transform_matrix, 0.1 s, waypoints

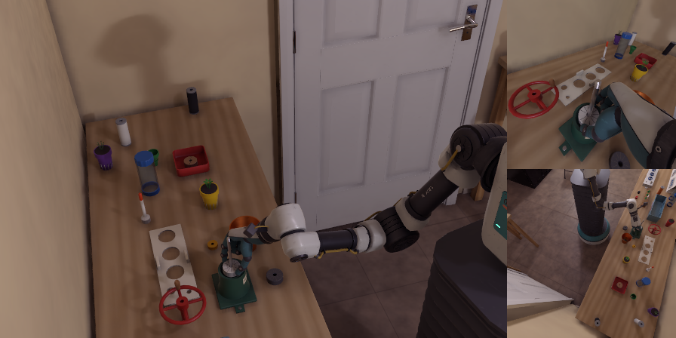R 540 -406 936, 45 13 -89, 29 -96 0, 25, tips 15 19 124, 15 74 125, 6 46 63, -10 43 56, -22 41 51. Base. Camera 850 554 2097, -29 -71 -64, -91 41 -5
matrix: 0.847 0.288 0.446 0.540 0.256 -0.957 0.133 -0.406 0.465 0.002 -0.885 0.936; gripper: 0.025; thumb: 0.015 0.019 0.124; index: 0.015 0.074 0.125; middle: 0.006 0.046 0.063; ring: -0.010 0.043 0.056; little: -0.022 0.041 0.051
base: 0.000 0.000 0.000

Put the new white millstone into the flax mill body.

matrix: 0.851 0.288 0.440 0.540 0.257 -0.958 0.130 -0.406 0.459 0.002 -0.888 0.935; gripper: 0.010; thumb: 0.015 0.023 0.124; index: 0.016 0.070 0.125; middle: 0.007 0.045 0.064; ring: -0.010 0.044 0.055; little: -0.021 0.041 0.050
